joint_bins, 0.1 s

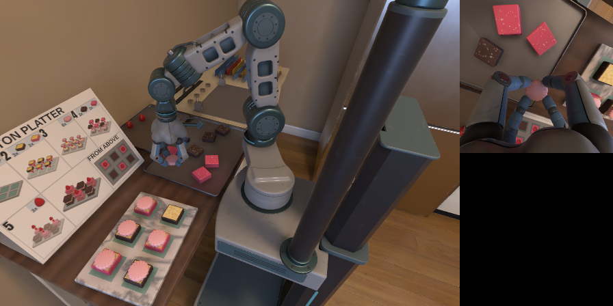R joints 63 -92 1 128 1 51 -40, 388 -10 87, 0 -1 -100, 36 93 0, 40, tips 0 -28 157, 29 0 157, 0 31 157, -30 0 157. Torso joints 578. Base. Camera 19 500 645, 24 -72 -66, -93 -36 5

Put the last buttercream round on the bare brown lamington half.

134 106 133 121 128 129 139 41 128 128 128 128 128 128 128 128 128 128 128 128 128 128 128 128
